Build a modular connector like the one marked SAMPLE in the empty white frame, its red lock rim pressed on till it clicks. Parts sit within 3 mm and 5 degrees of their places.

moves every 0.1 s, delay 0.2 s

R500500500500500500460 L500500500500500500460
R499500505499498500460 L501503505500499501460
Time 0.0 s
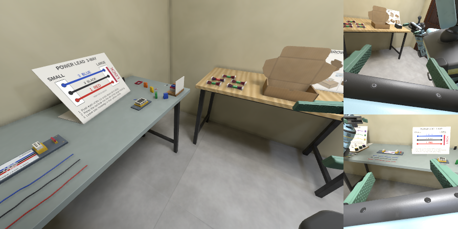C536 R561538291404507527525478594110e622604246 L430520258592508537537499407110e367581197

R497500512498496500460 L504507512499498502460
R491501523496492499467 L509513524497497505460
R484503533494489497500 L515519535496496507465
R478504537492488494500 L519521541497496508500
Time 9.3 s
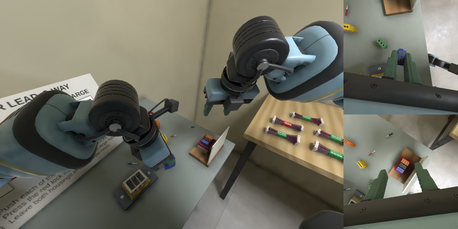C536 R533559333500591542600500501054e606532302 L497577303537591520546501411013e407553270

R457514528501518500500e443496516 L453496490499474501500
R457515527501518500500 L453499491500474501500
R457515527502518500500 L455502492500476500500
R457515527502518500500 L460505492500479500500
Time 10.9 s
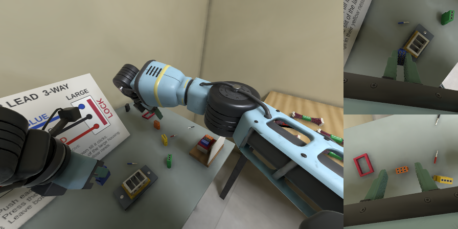C536 R482585366530589533574500432054e531538308 L456575294513591540595500469013e379551249

R500508501500499499500
R500517503
R501523504500499500500
R502524505
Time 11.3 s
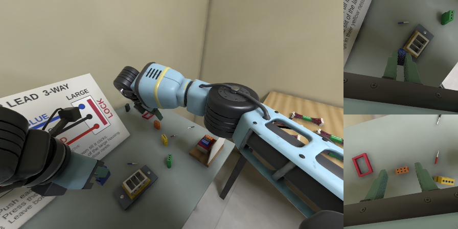C536 R482586366530589533574500433054e531539308 L456575294513591540595500469013e380551249

R503519504500499500500
R502513503500499500468
R501507501
R501504501
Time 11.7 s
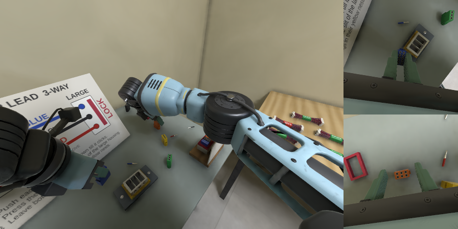C536 R482596368530589533575500434052e531544308 L456575294513591540595500469013e380551249

hold
R500501500
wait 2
R500493500 L504497500500495500500
R501483499 L508493501500489500500
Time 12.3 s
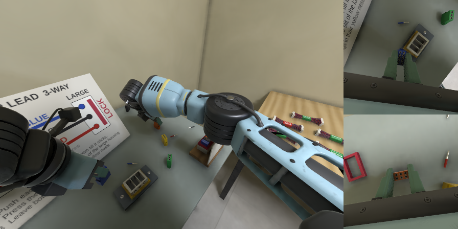C536 R483598368530589534575500434027e532545308 L456575294513591540595500469013e380551249

R505469496501500501500 L514489502500480500500e521484523
R512460492501500502500 L519488503500472500500e528466527
R519456488502499503500 L522490505500466500500e534453527
R523459485502499503500 L522495507500464500500
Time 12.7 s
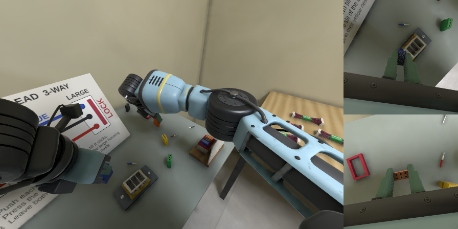C536 R484591367530589534575500434027e534541309 L459573294507591541599500484013e385547254

R522466485502500503500 L520502509500464500500e539451518
R518475487501500503500 L518508511500465500500e540448512
R513483490 L515510512501468500500e538469512
R509489494500500501500 L513517511500473499500e534490513
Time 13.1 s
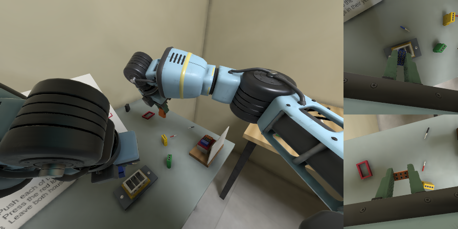C536 R492574362525589538576506435027e550532313 L468572297485591539594500535013e400529265

R503495498 L508524509500481499500e524496509
L505527506500488500500e515505508
L503524503500494500500e508511507
R500500500 L501518501e503509504
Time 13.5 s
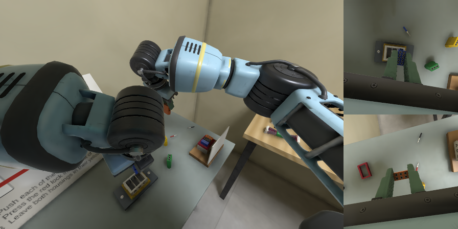C536 R496568359523589538576508435027e556529313 L473578302471591531573500568013e414520269

L500510500
hold
hold
hold
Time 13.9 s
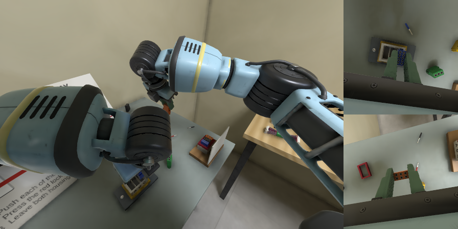C536 R496568359523589538576508435027e556529313 L474586303469591529569500572013e417523271

L500500500
L500502500
L500505499500499500500
L500506499
L500506500
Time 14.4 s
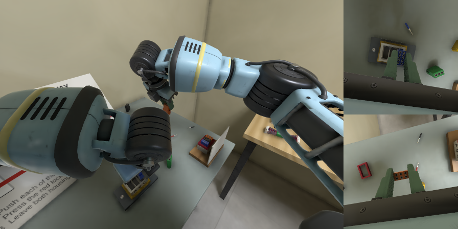C536 R496568359523589538576508435027e556529313 L474587302470591529569500572013e417524271

L500505500
L500506500
L501506500
L501506500
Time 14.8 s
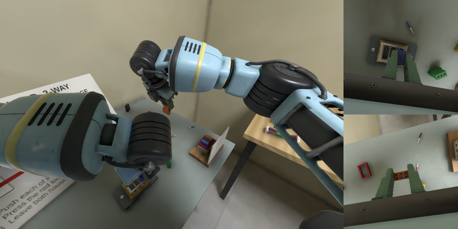C536 R496568359523589538576508435027e556529313 L474589302469591529569500573013e417525272

L500506500
L500506500
L500505500
L501505500
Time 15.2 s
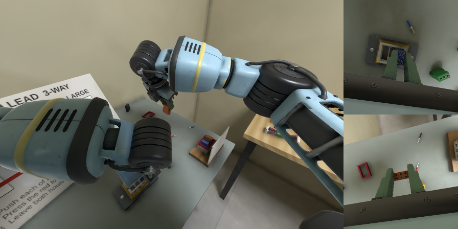C536 R496568359523589538576508435027e556529313 L474592302469591529569500573013e417526272

L500506500
L500506499
hold
hold
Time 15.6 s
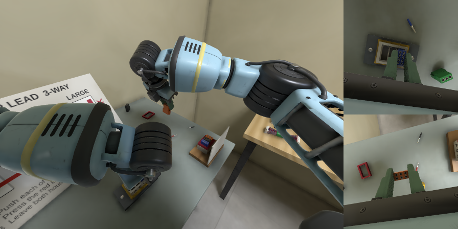C536 R496568359523589538576508435027e556529313 L474594302469591529569500573013e417528273

hold
L500501500500500500532
hold
L500500500
hold
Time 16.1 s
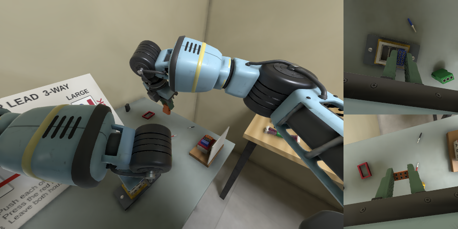C536 R496568359523589538576508435027e556529313 L474595302469590529569500573023e417528273

hold
hold
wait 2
L500491500
L499481500
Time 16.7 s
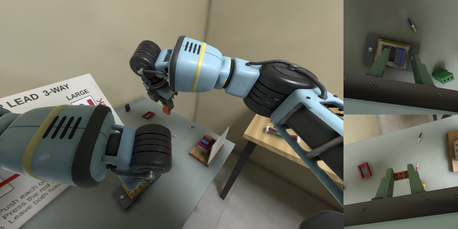C536 R496568359523589538576508435027e556529313 L474595302469591529569500573045e417528273

L491471497
L483466493500500500509
L475471490
L472480489e473486482
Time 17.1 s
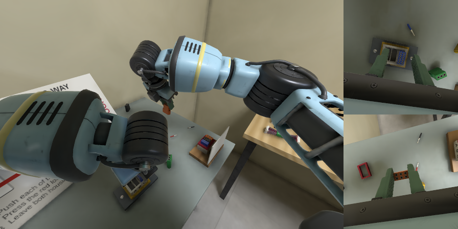C536 R496568359523589538576508435027e556529313 L472586301469590529568500573045e415525271

L477488491
L484493493
hold
L498499499
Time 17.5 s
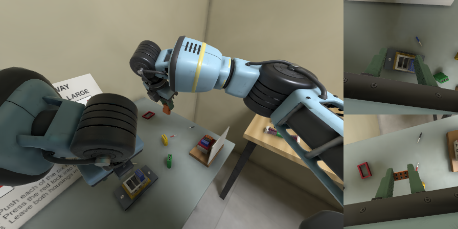C536 R496568359523589538576508435027e556529313 L462578297469591529569500573054e405519264

L500500500
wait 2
B501498500
B503494500
B506489500
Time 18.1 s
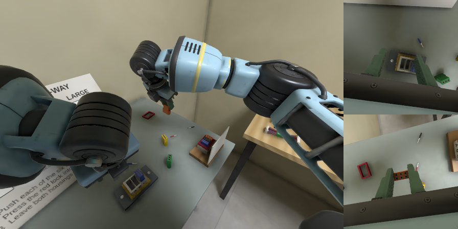C536 R496568359523589538576508435027e556529313 L460577297469591529568500573054e403519263

B509484500
B512480499
B514476499
B516472500
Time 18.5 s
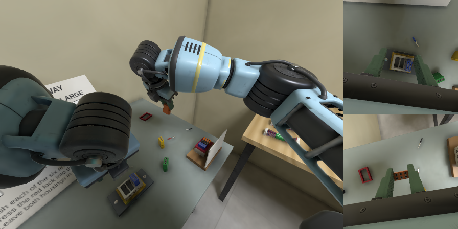C536 R496568359523589538576508435027e555529312 L460577297469591529568500573054e402519262

B517469500
B519467499
B520465499
B521464500
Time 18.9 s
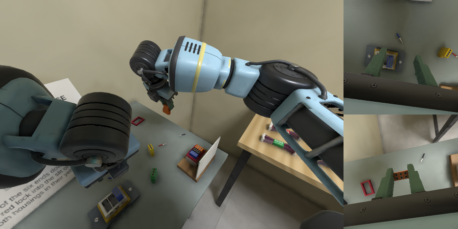C536 R496568359523589538576508435027e555529312 L460577297469591529569500573054e402519262

B522463500
B522462499
B522462499
B521462499
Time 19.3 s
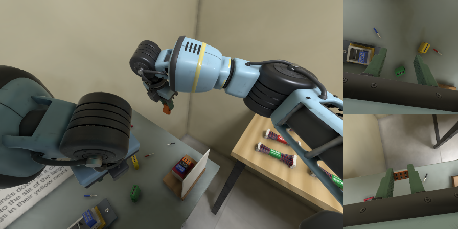C536 R496568359523589538576508435027e554529311 L460577297469591529568500573054e401519261

B520464499
B519466500
B519468500
B517471500
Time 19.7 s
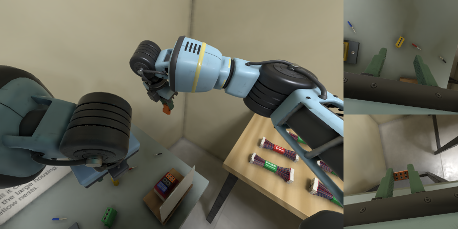C536 R496568359523589538576508435027e554529311 L460577297469591529568500573054e401519261

B515474499
B513478499
B510482500
B508486500
